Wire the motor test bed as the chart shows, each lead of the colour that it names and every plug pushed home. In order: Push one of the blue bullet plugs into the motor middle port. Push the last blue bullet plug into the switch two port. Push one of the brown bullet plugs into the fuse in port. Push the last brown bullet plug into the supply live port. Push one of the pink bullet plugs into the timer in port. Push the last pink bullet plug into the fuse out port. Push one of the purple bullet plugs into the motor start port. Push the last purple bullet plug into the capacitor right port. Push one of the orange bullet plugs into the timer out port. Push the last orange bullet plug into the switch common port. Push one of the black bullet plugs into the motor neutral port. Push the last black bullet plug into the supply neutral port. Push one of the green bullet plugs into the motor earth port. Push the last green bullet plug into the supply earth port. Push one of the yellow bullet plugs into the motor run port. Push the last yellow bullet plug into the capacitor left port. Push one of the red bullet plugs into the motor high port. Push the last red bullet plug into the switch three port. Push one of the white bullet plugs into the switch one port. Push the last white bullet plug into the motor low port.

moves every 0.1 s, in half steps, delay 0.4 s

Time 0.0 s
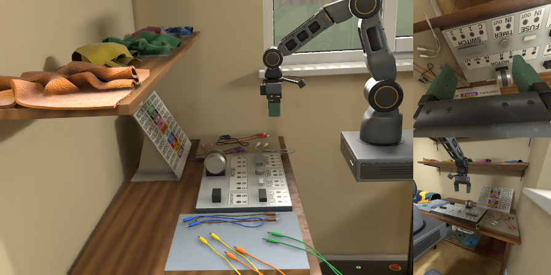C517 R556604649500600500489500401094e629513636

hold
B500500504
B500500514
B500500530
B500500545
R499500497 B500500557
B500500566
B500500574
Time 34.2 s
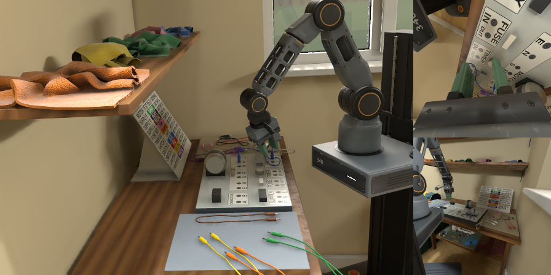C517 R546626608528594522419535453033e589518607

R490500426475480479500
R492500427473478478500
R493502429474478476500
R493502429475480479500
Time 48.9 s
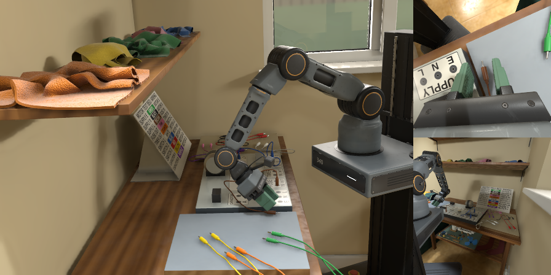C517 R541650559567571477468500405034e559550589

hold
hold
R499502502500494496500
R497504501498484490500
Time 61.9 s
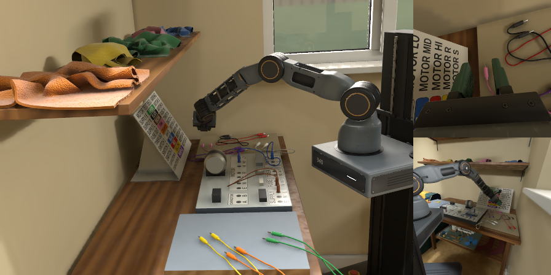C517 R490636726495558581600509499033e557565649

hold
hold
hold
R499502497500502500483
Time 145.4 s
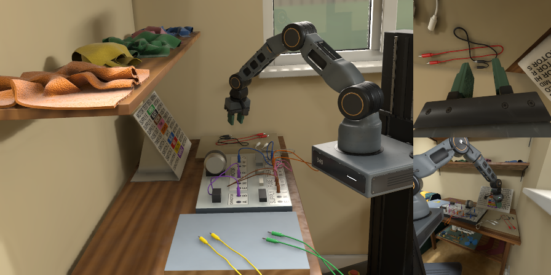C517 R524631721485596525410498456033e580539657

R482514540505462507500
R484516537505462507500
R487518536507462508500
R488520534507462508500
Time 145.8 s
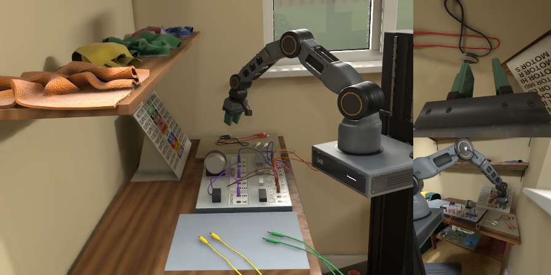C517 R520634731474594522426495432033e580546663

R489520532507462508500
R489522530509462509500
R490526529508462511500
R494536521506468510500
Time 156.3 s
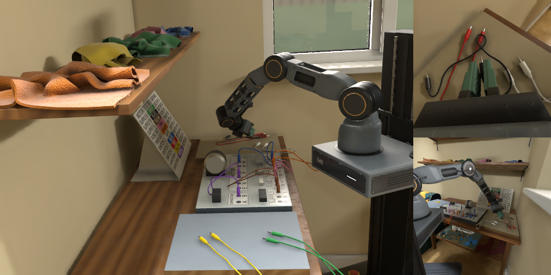C517 R542645729556559558570503429009e564562659

R483460404490506538500
R482464402489506539500
R483470400489506539500
R483476398489506539500
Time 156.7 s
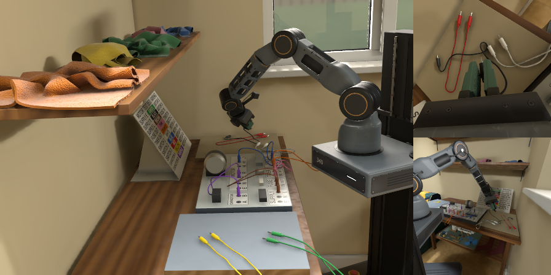C517 R538633711540575553565518426009e571541648

R484480396488506539500
R483486395486506538500
R483492395486504538500
R483496395484504537500
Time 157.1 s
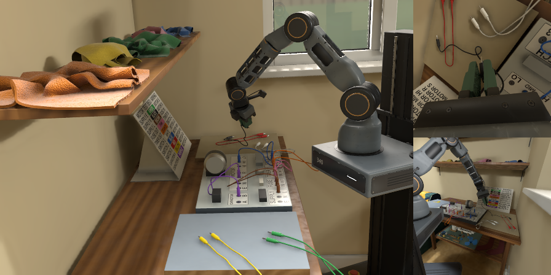C517 R534625691519586548556530423009e580527636

R484498396482504536500
R484498396480504535500
R484500396479504534500
R484504396477504533500
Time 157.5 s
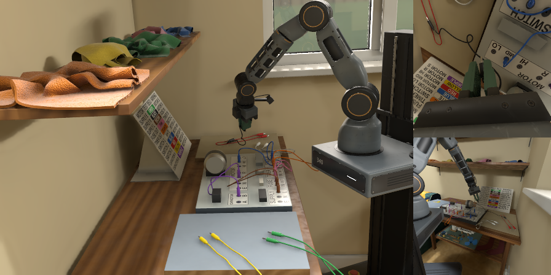C517 R530622670496592540544538418009e589519627

R485510399473502531500
R486514406473500527500
R490512430477500520500
R494510454483500512500
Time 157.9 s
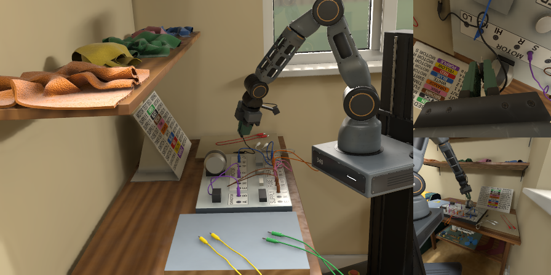C517 R527622649474592529532537413009e597515620

R495510469487500509500
R494510471488498507500
R495508473490500506500
R496508471490500506500
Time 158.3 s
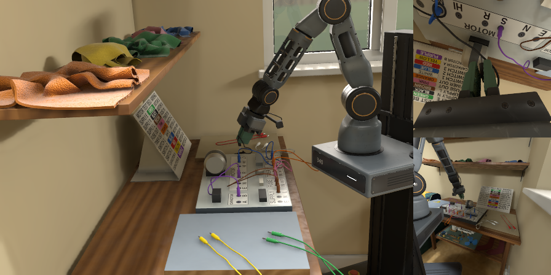C517 R524624631457589514525527407009e599514616

R495518455480498508500
R491530437471494510500
R492550445470494507500
R498570468478494500500
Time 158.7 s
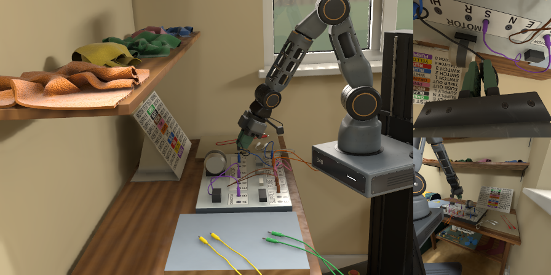C517 R523625625452587507523520405009e598514616

R501568489487496498500
R501550498495498497500
R501526503
hold
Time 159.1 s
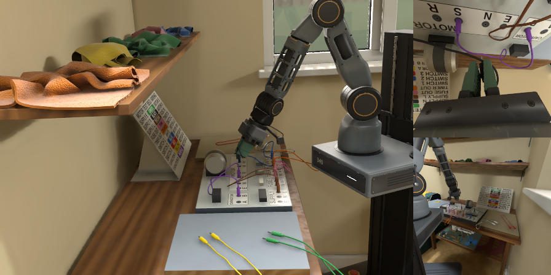C517 R521631614447584492525506403009e591517615

R500502500
hold
hold
R500510500
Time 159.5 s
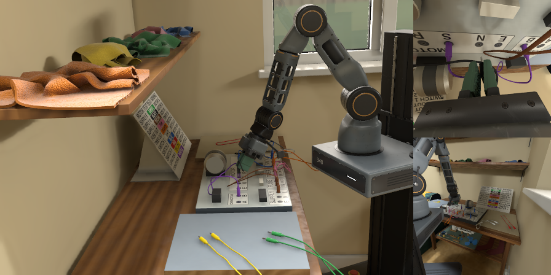C517 R522642613448584486527500404009e581523617

R501524503499500502500
R499530502
R499524502499500502500
R500520500
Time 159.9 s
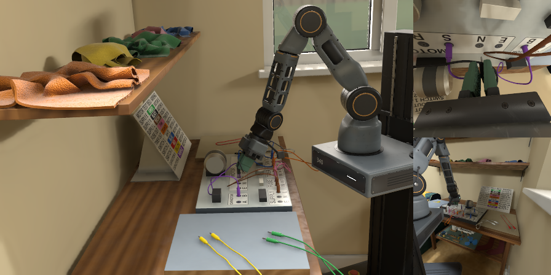C517 R521643613448584486527500404009e580523617

R502520501
R500522500
R500528500
R500524500
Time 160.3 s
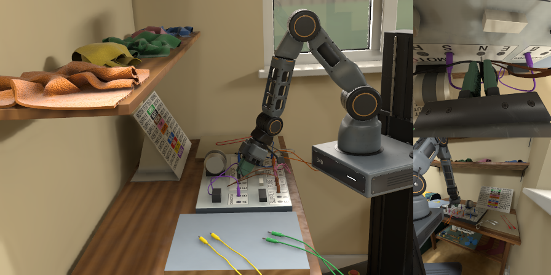C517 R521648613447584485527500404009e576526618

hold
R503510499
hold
hold
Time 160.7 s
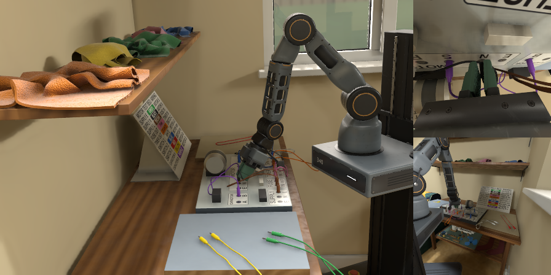C517 R521651613446583485527500404009e572529618

R503506499
R503502499500500496510
R503500499502500496508
R503500499501500498500
hold
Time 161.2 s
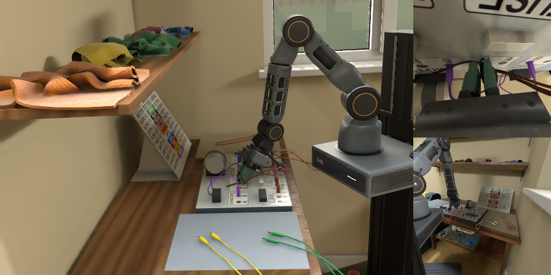C517 R521652613446583485527500404009e571530618

hold
R500500500
hold
R502494501
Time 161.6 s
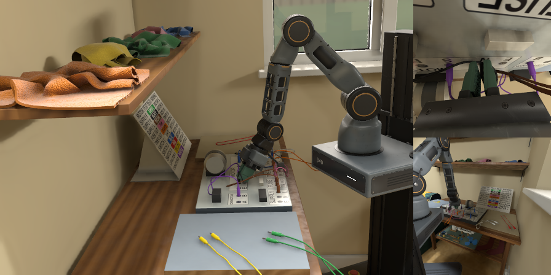C517 R521652613447583486526500404011e571529618

R508486502
R522462511504502497500
R538434523510508494500
R533426541517514488500
R518440554520520483500
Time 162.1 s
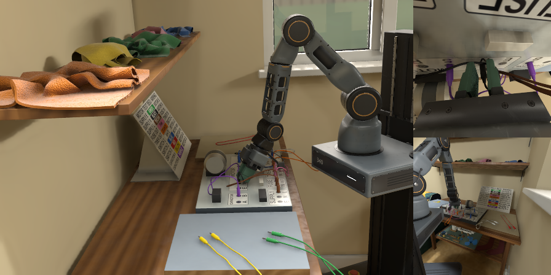C517 R522652614447584485527500404017e572529618

R500454563520524477500
R496456567517524470500
R493458572511522468500
R491464576506520465516
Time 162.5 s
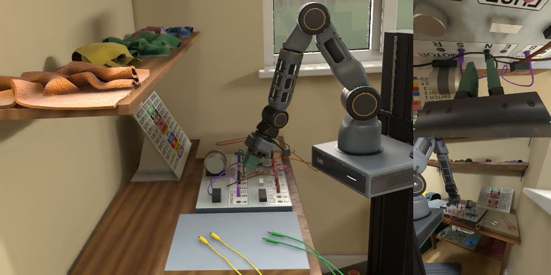C517 R528640618450586494522505403017e586520617

R491474576504518464500
R491482578501516462500
R491488581498516463500
R493490581496516462500
